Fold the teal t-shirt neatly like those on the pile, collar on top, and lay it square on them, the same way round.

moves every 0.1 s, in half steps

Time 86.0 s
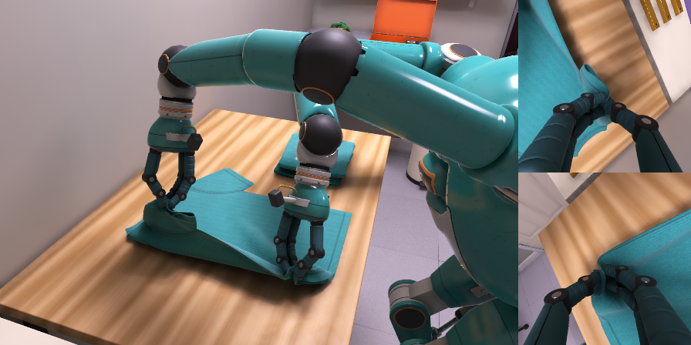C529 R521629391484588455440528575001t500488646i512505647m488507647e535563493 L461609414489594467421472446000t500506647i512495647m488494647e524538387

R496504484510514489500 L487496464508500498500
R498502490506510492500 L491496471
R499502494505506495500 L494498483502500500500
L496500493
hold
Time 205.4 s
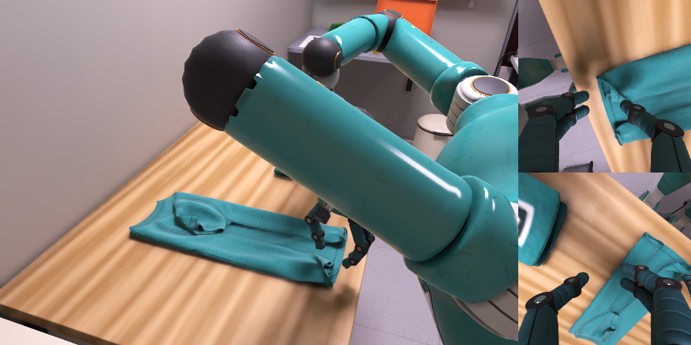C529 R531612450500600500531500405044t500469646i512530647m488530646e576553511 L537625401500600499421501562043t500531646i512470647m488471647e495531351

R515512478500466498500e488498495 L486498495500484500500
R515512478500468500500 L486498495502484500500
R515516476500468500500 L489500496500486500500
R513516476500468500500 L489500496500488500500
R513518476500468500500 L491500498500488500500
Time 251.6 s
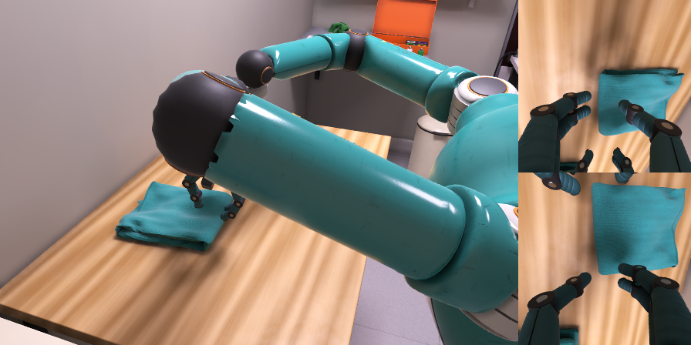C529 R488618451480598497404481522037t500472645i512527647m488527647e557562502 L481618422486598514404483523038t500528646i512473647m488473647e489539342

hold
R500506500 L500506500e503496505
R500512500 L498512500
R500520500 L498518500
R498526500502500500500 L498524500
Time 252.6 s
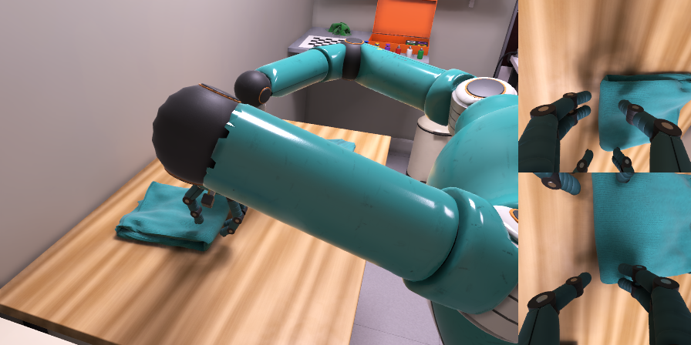C529 R488628451481598498404482521037t500472645i512527647m488527647e556567502 L481628422486598513404484523038t500528646i512473647m488473647e488543345

R498530499 L500528498
R498530500 L500528498
R498528500 L498526500498500500500
R500522500e495504495 L498522500
R500516500 L500514500
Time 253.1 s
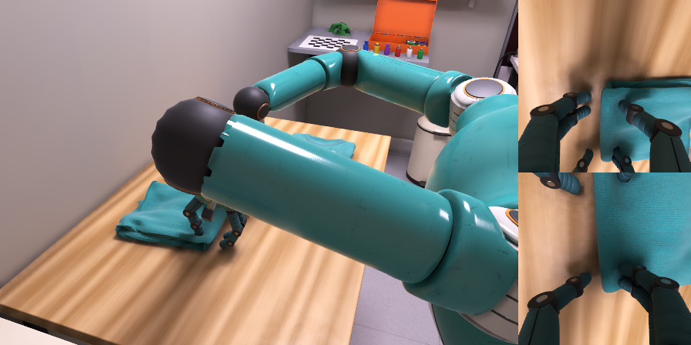C529 R487636451481598499404482521037t500472645i512527647m488527647e555571502 L481635422486598512404484523038t500528646i512473647m488473647e487547346

L500506500
R500504500
hold
hold
R498504500500502502500t500504500i500495500m500495500 L498502500501500504500t500495500i500505500m500505500
R496504501503502505500 L496502501502498508500
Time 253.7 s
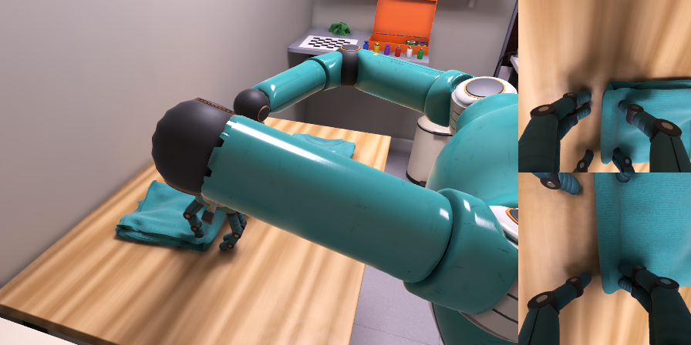C529 R487636451480598499404481522036t500473645i512526647m488526647e555571501 L480636422485598513404482523036t500527646i512474647m488474647e487547347

R496504501504500507500t500504500i500495500m500495500 L496502501504498509500t500495500i500505500m500505500
R494504501502500510500t500504501i500495500m500495500 L494502501504500509500t500495500i500505500m500505500
R494504501502500510500t500504501i500495500m500495500 L494502501502500508500t500495500i500505500m500505500
R494504501504500509500t500504501i500495500m500495500 L494502501502500508500t500495500i500505500m500505500
R494506501504500509500t500505500i500494500m500495500 L494502501504498509500t500495500i500505500m500505500
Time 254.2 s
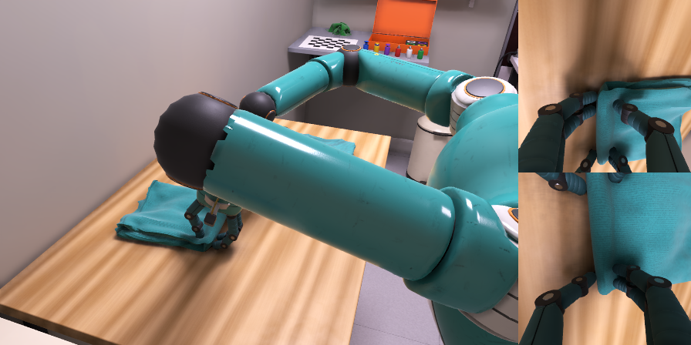C529 R486636451472596503406472521021t500480645i512519647m488519646e556571502 L479636422477596515406474522021t500520646i512482646m488481647e488545347

R494506501502502508500t500505500i500494500m500495500 L494500501504498509500t500495500i500505500m500505500
R495504503502502508500t500505500i500494500m500495500 L494500501502500508500t500495500i500505500m500505500
R496502501502500510500t500504500i500494499m500495500 L494502501502500508500t500495500i500505500m500505500
R496502501t500505500i500494499m500495500 L496500501t500494500i500505500m500505500
R497502503t500505500i500494500m500495500 L496498501t500494500i500505500m500505500
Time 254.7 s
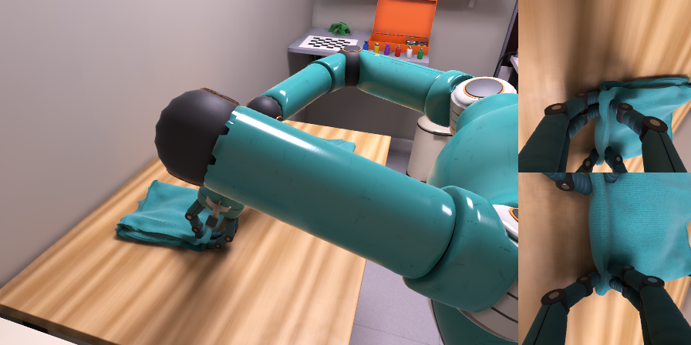C529 R484637451465594505409465521009t500486646i512512647m488513647e557571503 L478636422470594517408467520009t500514646i512488647m488488647e488545347

R497502503t500505500m500494500 Lt500493499i500506499m500506499
Rt500501499i500494499m500493499 Lt500498499i500507499m500507499
R498502500t500501499i500492499m500493499 L498502500i500507499m500507499
Ri500492499m500492499 Li500508499m500507499
Ri500492499m500492499 Li500508499m500508499
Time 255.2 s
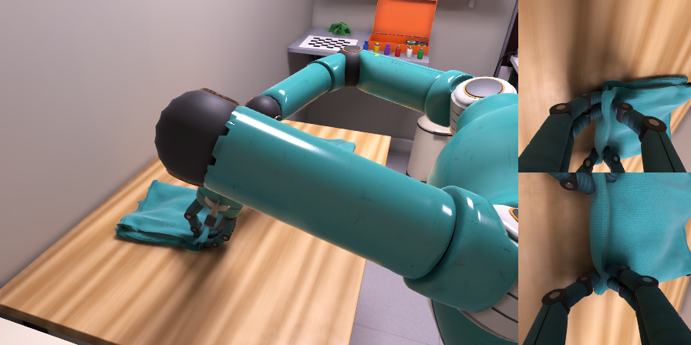C529 R484636451465594505409465521006t500485646i512508648m488510648e557571503 L477636423470594517408467520007t500515647i512491648m488491648e488545347

Rt500506498i500494498m500495498 Li500508499m500508499
Rt500513495i500489495m500490495 Lt500494498i500505498m500504498
Rt500520491i500485492m500485492 Lt500487495i500509495m500508495
Rt500521490i500484491m500484492 Lt500480492i500514493m500513493
Ri500484492m500485493 Lt500477489i500517491m500516492
Li500517492
L500500500
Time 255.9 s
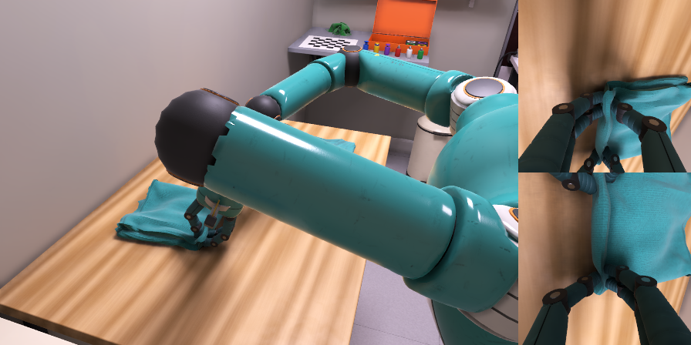C529 R483636451465594504409465521002t500487646i512506648m488507647e557571503 L477636423470594517408467520003t500514647i512494648m488494647e488545347

R500500500501500498500 L498494500
R498492500 L496488501500500498500
R496482501499500496500 L494480501499500496500
R494472501499500494500t500519491 L494472501499500496500e505484495
R494466501499500494500 L492466502499500496500e506480492
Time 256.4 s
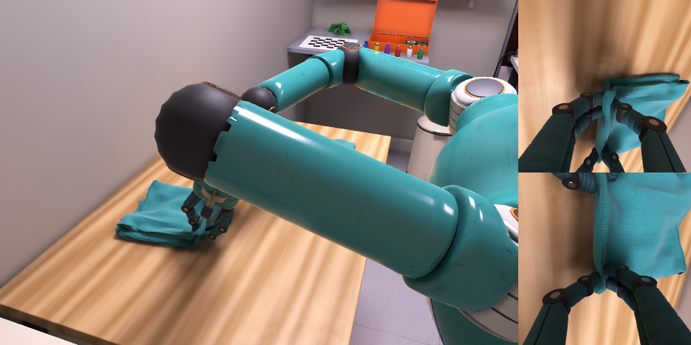C529 R483632452468595504408468521002t500487646i512506648m488507647e556570502 L476631423473595517407469520003t500514646i512494648m488494647e489543346

R494464501499500494500 L492464502499500494500
R492464502499500494500e494474493 L494464501499500494500
R492466502499500494500e494476493 L492466502499500494500
R494466501499500496500 L492466502499500494500
R494466501499500494500 L492466502499500494500
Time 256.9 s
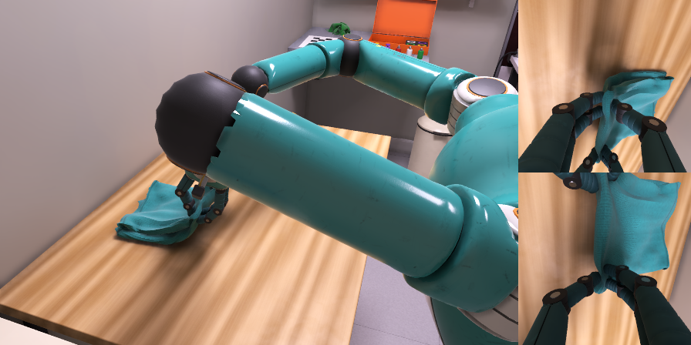C529 R481622452473596503406473522002t500487646i512506648m488507647e554565500 L474621423478596516405475521003t500514646i512493648m488494647e489539344

R492462502499500494500 L492464502499500496500
R492466502499500494500 L494466499499500496500
R492466502499500496500 L494466501499500494500
R494470501499500496500 L494470501499500494500t500479490
R496476501499500496500 L494478501
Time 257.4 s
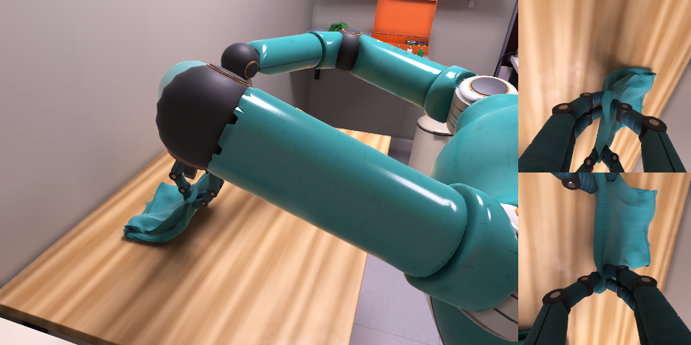C529 R479613452477597502405478522002t500487646i512506648m488507647e552561498 L473613424482597515404480521003t500514646i512493648m488494647e490537343

R498484500 L496484501500500498500
R498494500500500498500 L498492500
hold
R500500500
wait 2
R499496502 L500498500
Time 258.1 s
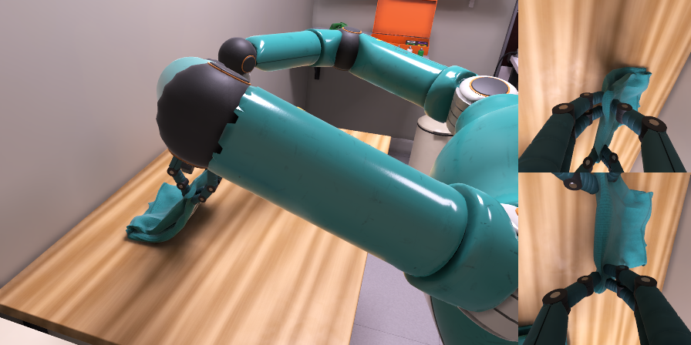C529 R479612452479598502405479522002t500487646i512506648m488507647e552560498 L472611424483597514404480521003t500514646i512493648m488494647e490537343

R499492502 L498494500
R496488501500500498500 L494486501500500498500
R492482502499500496500 L492480502499500496500
R490474502499500496500 L493474504499500496500
R491470504499500496500 L491470504499500496500
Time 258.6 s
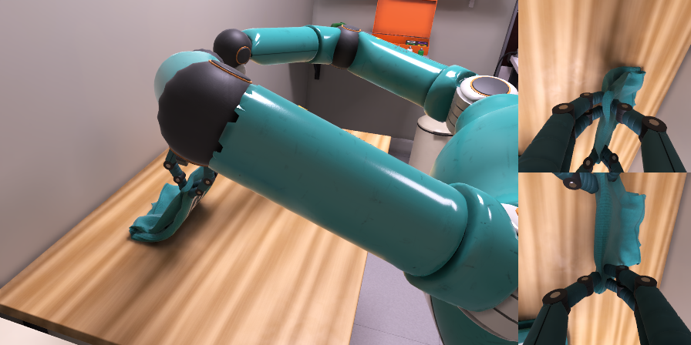C529 R477608453481598501404481522002t500487646i512506648m488507647e550558496 L471607424485598514404482521003t500514646i512493648m488494647e491536343

R491468504499500494500 L491466504499500494500
R490464502499500494500 L488464503499500494500
R490460502499500494500 L490462502499500494500
R493462504499498494500e490474482 L493462504499500494500
R493462504499498494500e490476482 L495462503499500494500e509488510
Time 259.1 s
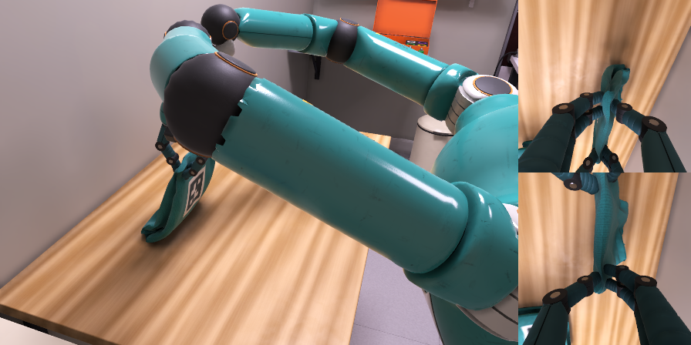C529 R475598454486599500403486522002t500487646i512506648m488507647e547553492 L468597425490599513403488521003t500514646i512493648m488494647e492535345

R495464503499500494500 L494464501499498494500
R496464501499500494500 L496462501499498494500
R498466500499500494500 L498466500499500494500
R500464502499500494500 L502464501499500494500
R502464501499498494500 L504466501499498494500
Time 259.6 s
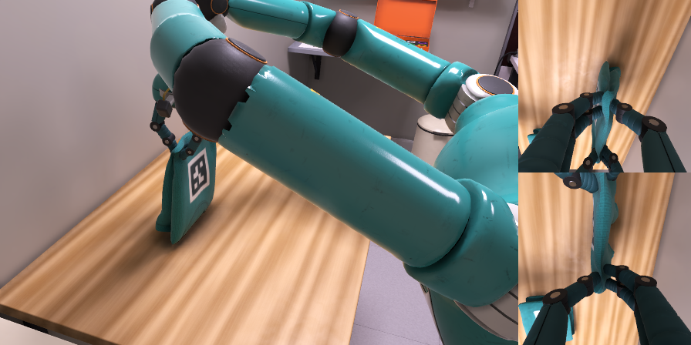C529 R474588454492600499403492522002t500487646i512506647m488507647e545549488 L468587426496599511402494521003t500514646i512493648m488493647e494532348

R505464503499496494500 L507466503499496494500
R507466504501496494500 L509464504499496494500
R507466504501494494500 L514466505499494494500
R510470506499494494500 L515470503499494494500
R510474506499494496500e505480495 L515474505499494494500
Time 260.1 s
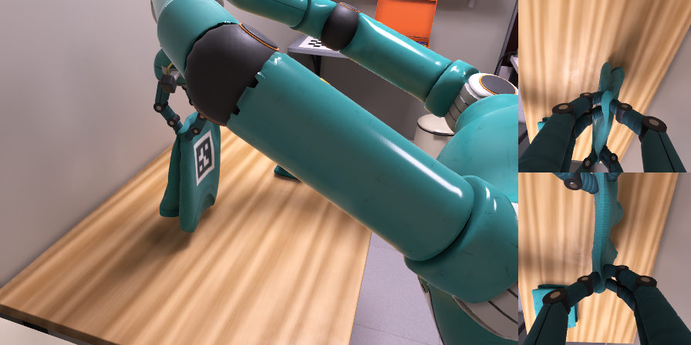C529 R476579455497600498402498518002t500487646i512506647m488506647e544545484 L471578426501599510401499517003t500514646i512493648m488493647e496530351

R510478508499494496500e510476498 L516478506499494496500
R512482507500492498500e511480502 L520482506500492498500
R514486507500492500500e512486507 L522484505500492500500
R518488508500490500500e513488511 L527488508500490500500
R521486511500488500500e520482514 L533488511500488500500
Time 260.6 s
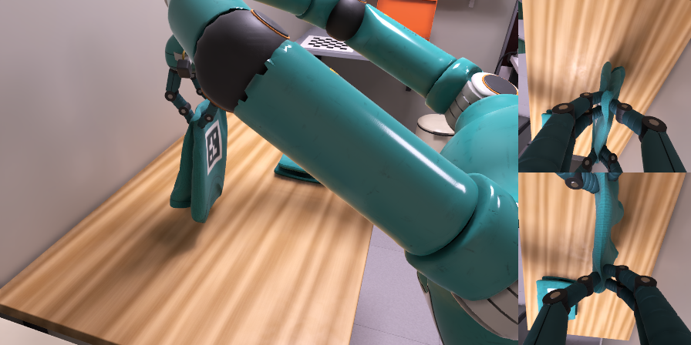C529 R480574457499600497401499510002t500487646i512506647m488506647e547540485 L476573428502599510400501509003t500514646i512493648m488493647e498527352

R526490512500488500500e523484517 L537490510500486500500
R528490512500486500500e523490519 L542490511500486500500
R530490513500484500500e521492520 L544490512500486500500
R530492515500484500500 L548492513500484500500
R532494515500484500500 L549492515502482500500
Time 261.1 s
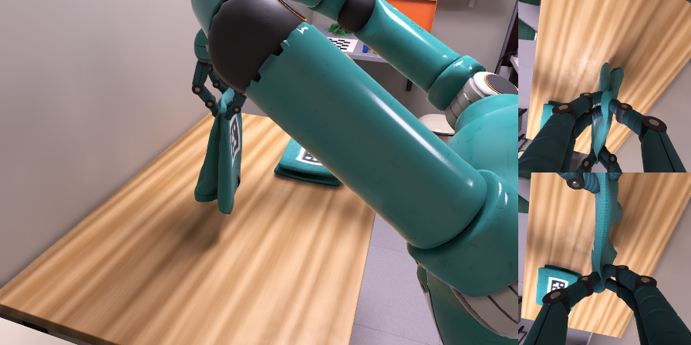C529 R487571461499600497400499497002t500487646i512506647m488506647e554537491 L488571431500600510400500496003t500514646i512493648m488493647e502522353

R534494513500482498500e527492520 L551492515501482498500
R534494513500482498500e531486517 L551494515500484498500e507496511
R532496513500484500500e531490519 L551496517500484500500e508500515
R532498515500484500500 L549500515500484500500e506500515
R532498515500484500500 L549496515500484500500e506500515
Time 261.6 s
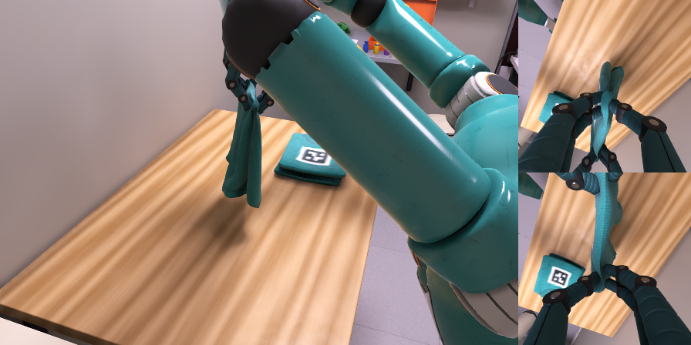C529 R496570465500600497402499481001t500487646i512506647m488506647e562536497 L502569436498599510402501480003t500514646i512493648m488494647e504520356

R532498513500484500500 L547498516500484498500e509500519
R534500513500484500500 L547500518500484498500e509502520
R534500513502484500500 L549498517500484500500e509502522
R534500513501484498500 L552498519500484500500e513500522
R534500513500484498500 L552500519500484500500e514502523
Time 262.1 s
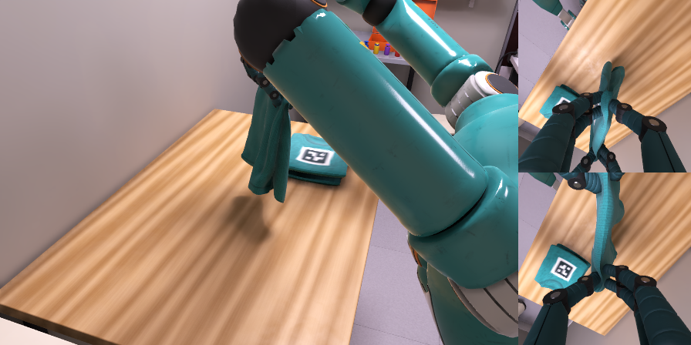C529 R505570469500600498406499466001t500487646i512506647m488506647e569536502 L515569441497599510406501465003t500513646i512493648m488494647e507520362

R536498512500484500500 L552500519500484500500e512504526
R538498514500482500500 L552500519500482500500e517500527
R538500514500482500500 L552500521500482498500e524494525
R536500512500484500500 L552498521501484498500
R535500510500484498500 L550498519500484500500
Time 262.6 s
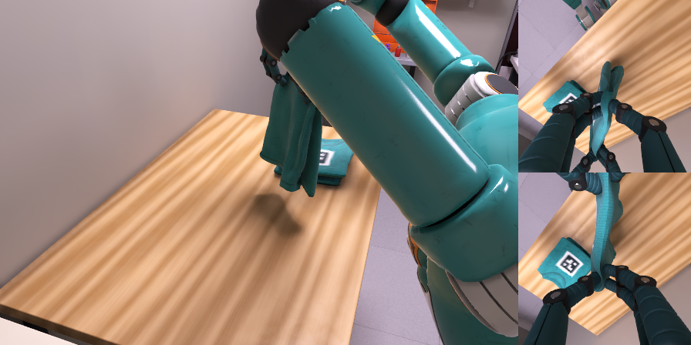C529 R515570472500600498412499452001t500487646i512505647m488506647e578538507 L529569446496599509413501451003t500513646i512493648m488494647e513520369

R533500511500486498500 L547500518500486500500
R531500511500488500500 L543500517500488500500
R525500509500488500500 L534500514502488500500e517502521
R520500506500490500500 L528500512502490500500e507512521
R513500503500494500500 L518500508500494500500e504510516
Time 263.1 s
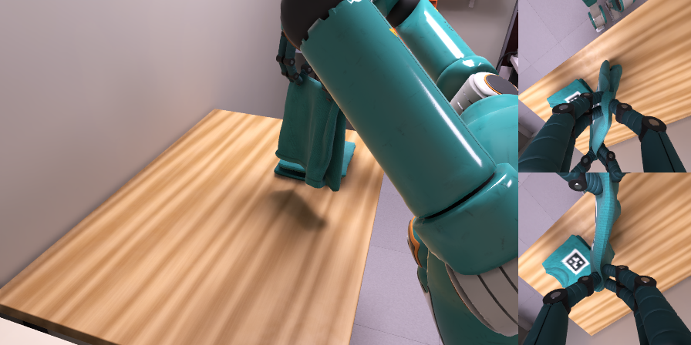C529 R523570475501600497418499442001t500488646i512505647m488506647e585539509 L540569450495599509419501441003t500513646i512493648m488494647e519519375

R509500502500496500500 L512500505500496500500
R504500501
L502500500
hold
hold
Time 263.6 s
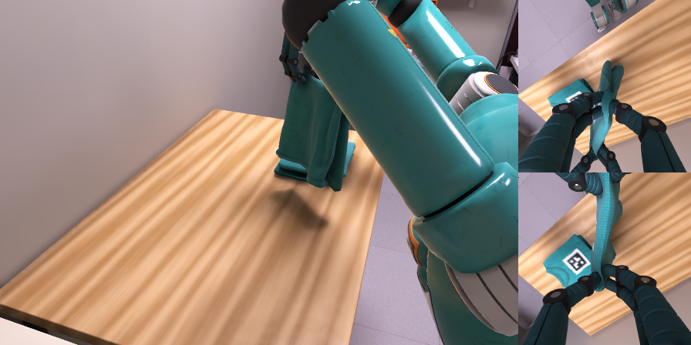C529 R524569475501600497419499441001t500488646i512505647m488506647e586539510 L541569451495599509420501440003t500513646i512493648m488494647e519520376

hold
hold
hold
hold
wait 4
B500498501
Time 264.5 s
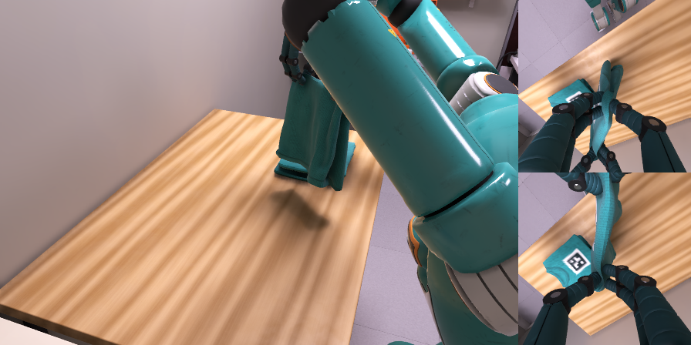C529 R524569475501600497419499441001t500488646i512505647m488506647e586539510 L541569451495599509420501440003t500513646i512493648m488494647e519520376

B499496502
B498494503
B497491505
B496489506
B496487507
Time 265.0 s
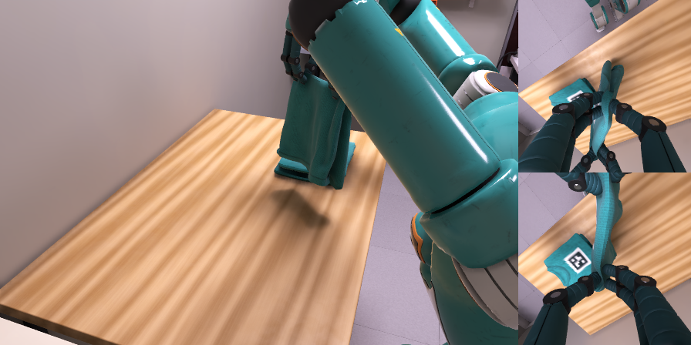C529 R525569477501600497420499440001t500488646i512505647m488506647e586539513 L543569453495599509421501439003t500513646i512493648m488494647e522520378

B495485509
B494483510
B494481511
B494478512
B493476513
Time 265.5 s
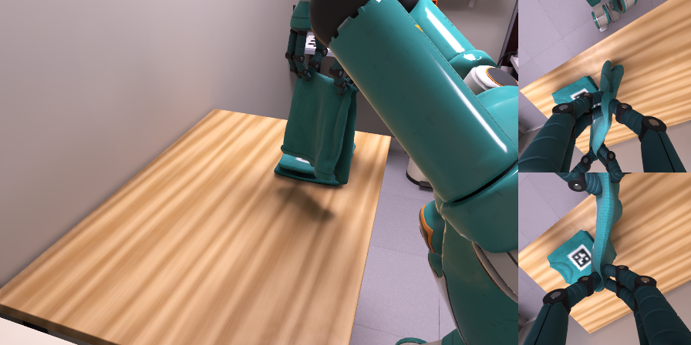C529 R527569481501600498423499437001t500488646i512505647m488506647e587539520 L546569459494599509424501436002t500513646i512493648m488494647e528520383

B492474514
B491473515
B491471516
B491470516
B490468517
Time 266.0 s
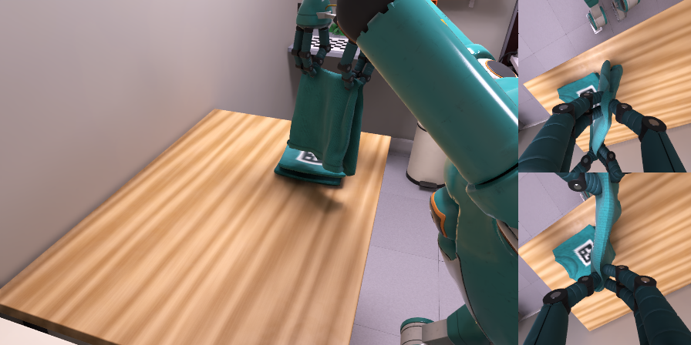C529 R531569489501600498426499432001t500488646i512505647m488506647e589539531 L551569468494599509427501431002t500513646i512493648m488494647e537520391

R500500502 B490467518
B490465519
B489464520
B488463521
B488462521
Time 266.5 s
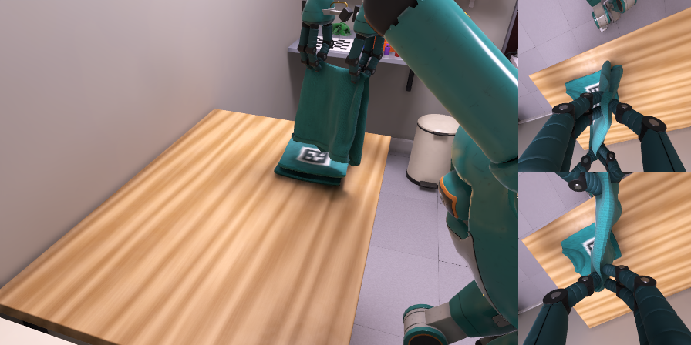C529 R535569500501600498432499427001t500488646i512505647m488505646e590539545 L556569479493599508433501426002t500513646i512493648m488494647e549520401

B488461521
B488461522
B489461522
B488460522
B488460522
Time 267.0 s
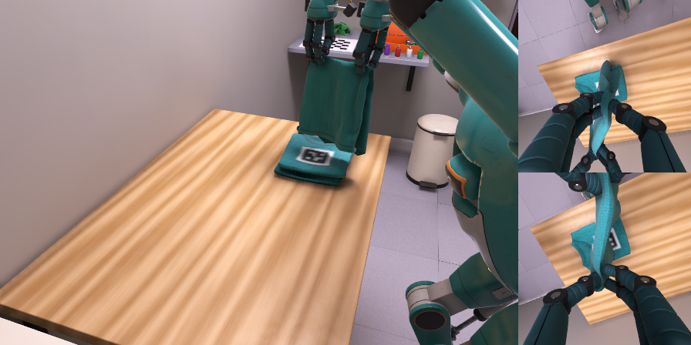C529 R538569511501600498438499422000t500488646i512505647m488505646e589539561 L561569493492599507439501421002t500513646i512493648m488494647e560520415

B488459522
B488459522
B488459522
B488460522
B488461522
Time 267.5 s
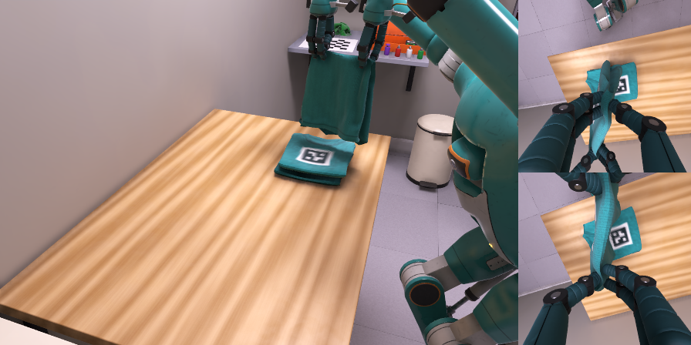C529 R541569524502600498445499417000t500488646i512505647m488505646e587539578 L565569507492599507446501416002t500513646i512493648m488494647e570520429

B488461522
B488462521
B488462521
B489463520
B489464520
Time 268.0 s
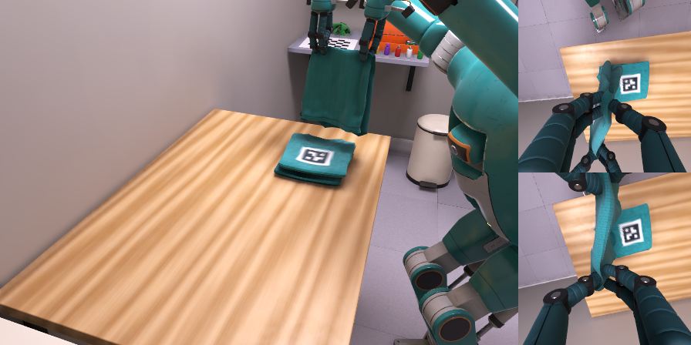C529 R543569535502600498452499412000t500488646i512505647m488505646e584539593 L568569521491599506453501412002t500513646i512493648m488494647e580520443

B490465519
B490466519
B490468518
B490470517
B491472515
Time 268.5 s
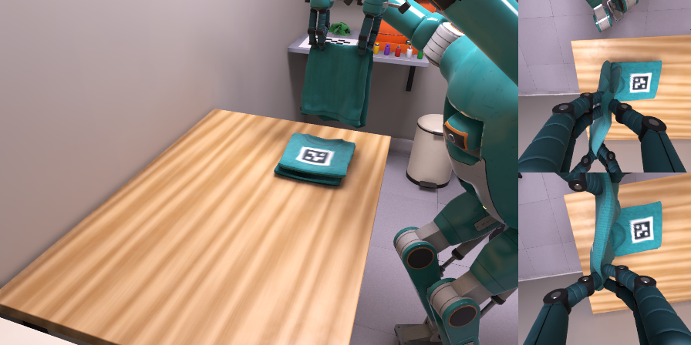C529 R543569546502600498458499409000t500488646i512505647m488505646e580539606 L570569533491599505459501409002t500513646i512493648m488494647e586520456

B492473515
B492474514
B493477513
B493479512
B494480511
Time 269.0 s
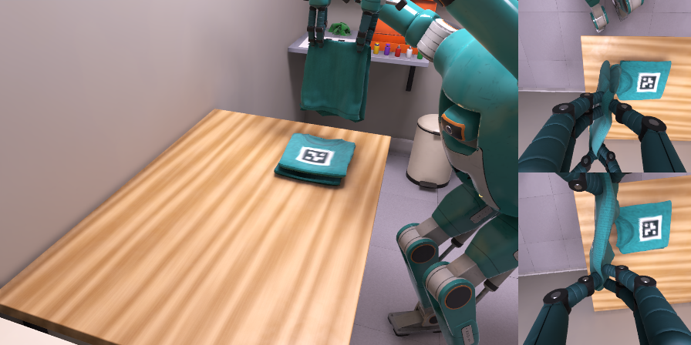C529 R543569553502600498463499407000t500488645i512505647m488505646e577539615 L570569542491599505464501407002t500513646i512493648m488494647e591520466

B495482509
B495485508
B496487507
B496489506
B497492505
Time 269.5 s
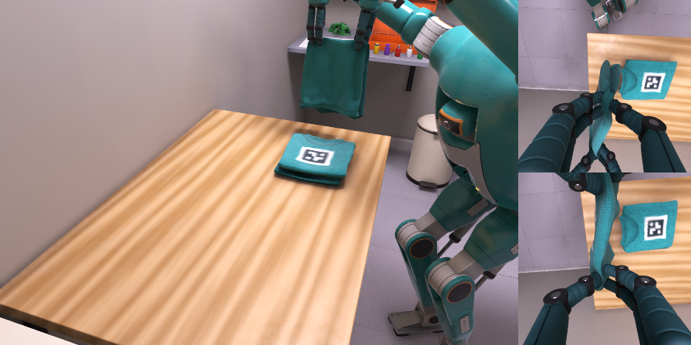C529 R543569558502600498465499406000t500488645i512505647m488505646e575539621 L570569547490599505467501406002t500513646i512493648m488494647e593520473

B498494504
B499496502
hold
hold
hold
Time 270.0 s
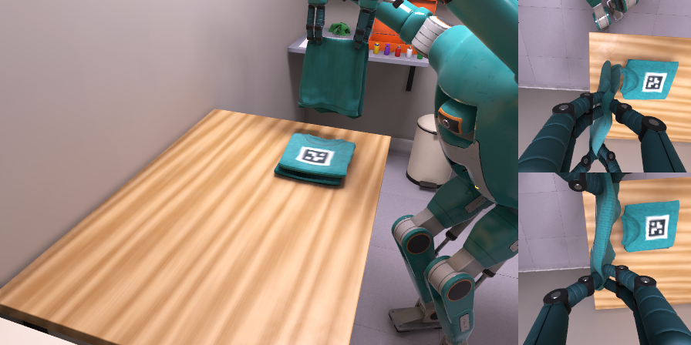C529 R542569559502600498466499406000t500488645i512505647m488505646e574539622 L570569549490599504467501405002t500513646i512493648m488494647e594520474

hold
hold
hold
hold
hold
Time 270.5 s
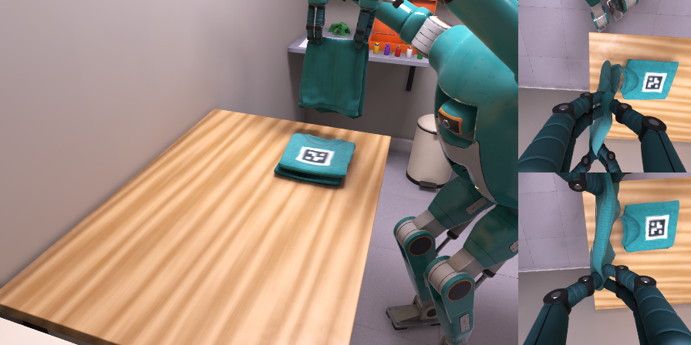C529 R542569559502600498466499406000t500488645i512505647m488505646e574539622 L570569548490599504467501406002t500513646i512493648m488494647e594520474

hold
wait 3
R500506500 L500506500
R500514500 L500514500
R500524500 L502524500
R501532498500498500500 L502532500500498500500
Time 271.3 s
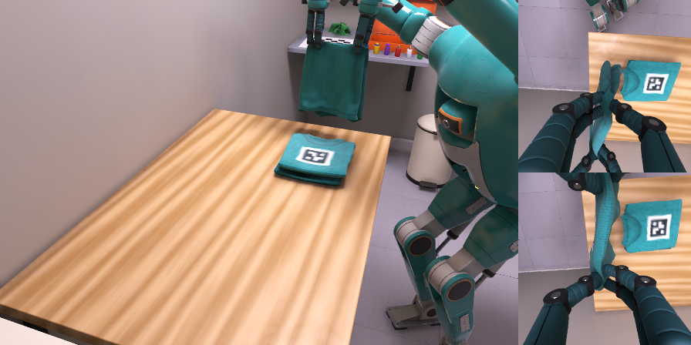C529 R543573559502600498466499406000t500488645i512505647m488505646e575540623 L570572548490599504467501405002t500513646i512493648m488494647e593520473

R501538498 L502538500
R501540498500498500500 L502540500500498500500
R500538498500498500500 L502538500
R499534496 L501534498500498500500
R498530492500498500500 L499532494500496500500
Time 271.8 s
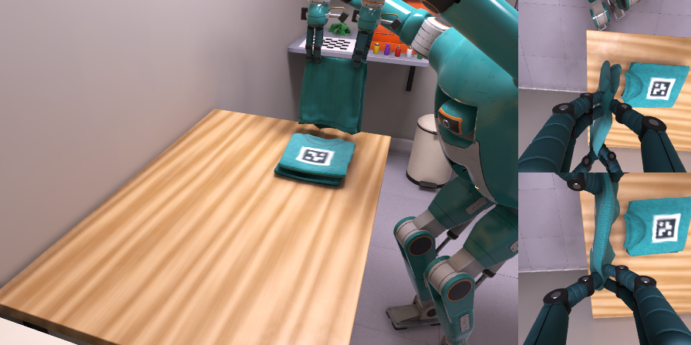C529 R543583558502600498468499405000t500488645i512505647m488505646e574543625 L571583548490599504469501405002t500513646i512493648m488494647e590524472

R497530488 L496530491
R496528484500498500500 L495526487
R494524483500498500500 L496524482500498500500
R493518481 L495520481
R493516479 L495516479
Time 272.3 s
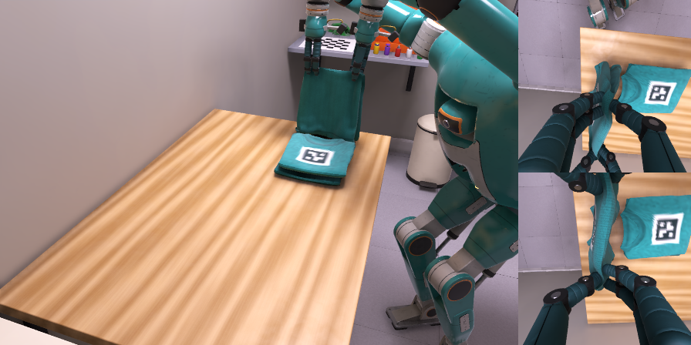C529 R541590553502600499469499405000t500488645i512505647m488505646e572545622 L569589544490599504471501404002t500513646i512493648m488494647e588526469

R492514475 L492512475502500500500
R489510472502500500500e481494472 L491510471504500499500
R489506470504500499500 L491508469504500499500
R491504471504500499500 L491506471
R493502479 L493502479501500498500
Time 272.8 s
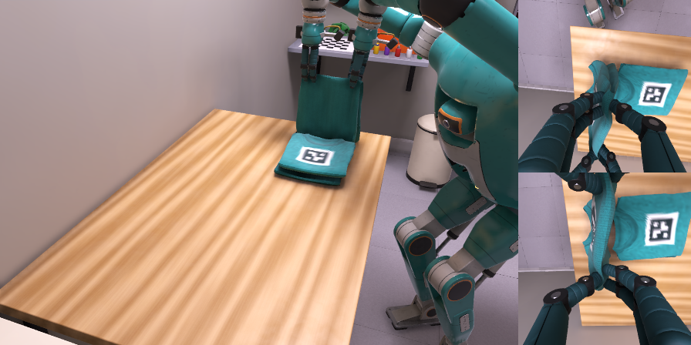C529 R539592546503600501469502405000t500488645i512505647m488505646e567545615 L567592536491599507471504405002t500513646i512493648m488494647e587527460

R495502487 L495500487
R496500493 L498500492
hold
L500500500
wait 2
R500500500502498500500
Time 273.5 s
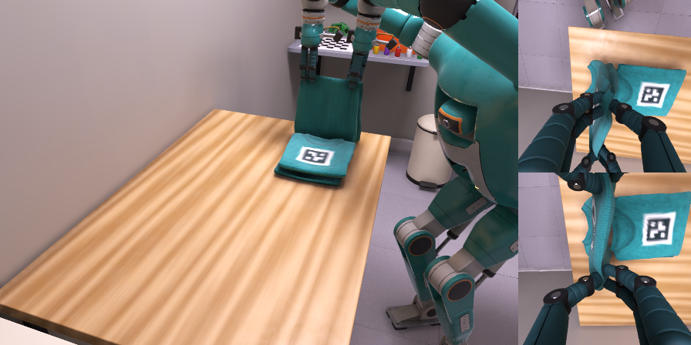C529 R538592544503600501469502405000t500488645i512505647m488505646e565545613 L567592535492599507471504405002t500513646i512493648m488494647e586528458

hold
R500500500500500500500
hold
R499500496 L499500496
R498500490 L498500490502500500500
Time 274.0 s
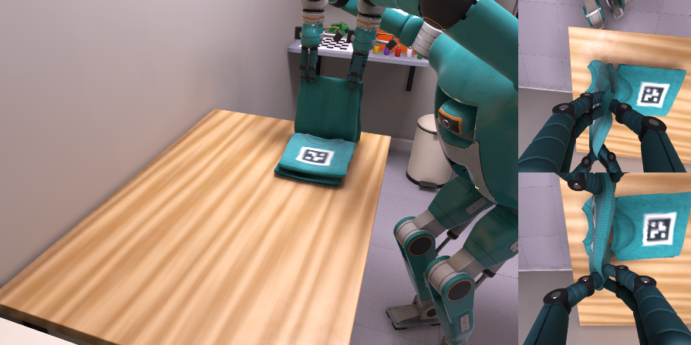C529 R538592544503600501469502405000t500488645i512505647m488505646e565545613 L567592535492599507471504405002t500513646i512493648m488494647e586528458

R494500483502500500500 L493500481
R490500476504500499500 L492500475504500499500
R488502468504500499500 L488502468
R487504464504500499500 L487504464504498499500
R487504462504500499500 L486506460504498499500
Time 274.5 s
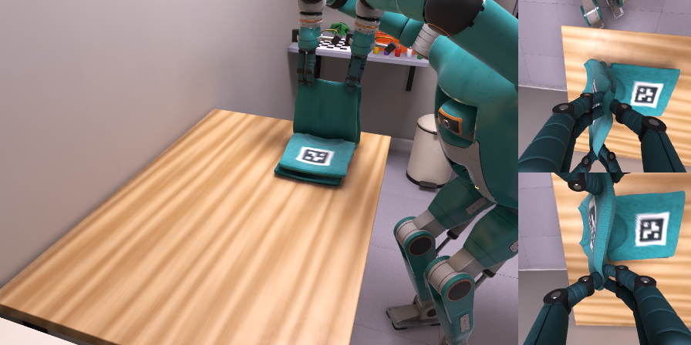C529 R536593537504600504469505405000t500488645i512505647m488505646e561545605 L564592528492599510471507405002t500513646i512493648m488494647e586529449

R484504461504500499500 L486506460504500499500
R484506461504500499500 L486506460504500499500
R484508461506500499500 L486506460506500499500
R487508462506500499500e486498452 L486508460505500497500
R487510462504500499500e489498453 L487510462505500497500
